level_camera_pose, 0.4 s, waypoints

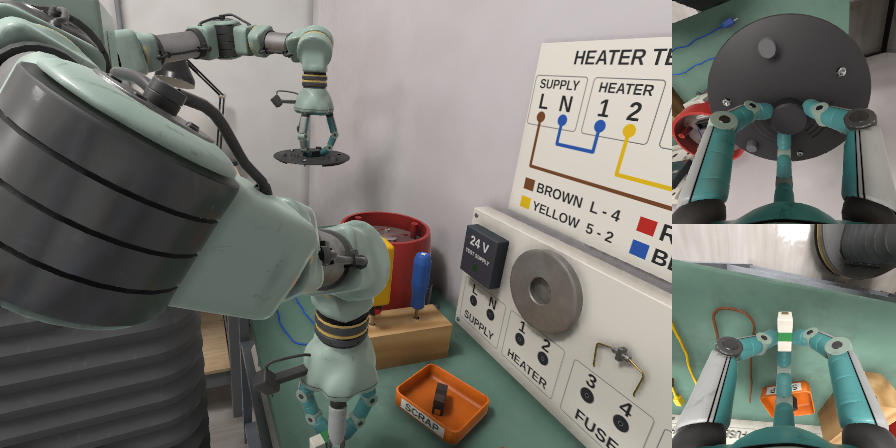R 19 426 389, 0 100 0, 2 0 100, 14, tips 0 -15 146, 14 9 146, -12 7 146. L -49 193 1024, 0 100 0, -55 0 83, 36, tips 0 32 146, 19 -11 146, -21 -12 145. Base. Camera 481, 2 35 94, 100 -5 0
R505607347500600500502500600014t500500500i500500500m500500500 L488548506500600500445500583036t500500500i500500500m500500500 B500500500

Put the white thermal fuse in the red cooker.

R507583361500600500485500599000t500508496i490493494m509495495 L488548506500600500445500583022t500469485i470521479m530522478
